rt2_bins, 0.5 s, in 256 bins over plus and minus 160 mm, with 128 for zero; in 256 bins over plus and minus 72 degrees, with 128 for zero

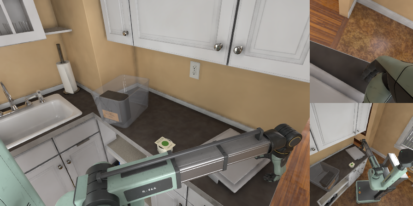R 240 -682 58, 53 31 -79, -68 -39 -61, 71, tips 15 4 125, 20 90 126, 4 90 126, -12 90 122. Camera -299 -193 766, 85 0 -52, -2 -100 -4

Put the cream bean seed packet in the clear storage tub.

0 133 164 171 120 140 152 67 128 128 128 128 128 128 128 128 128 128 128 128
